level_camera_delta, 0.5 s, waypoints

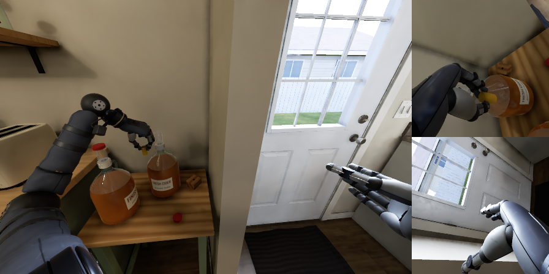R 297 185 238, -41 -1 91, 86 33 39, 96, tips 15 -12 123, 21 106 124, 4 106 125, -13 107 122, -28 104 102. L -261 280 510, -10 96 28, -94 0 -33, 13, tips 15 -31 124, 24 -60 126, 6 -57 125, -10 -43 56, -22 -42 51. Base. Camera 1316, 0 42 91, 100 0 0

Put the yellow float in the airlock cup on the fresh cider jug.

R500500500 L521407558499522499487t502488497i499507498m500503498r500500499l500500500 B500500500
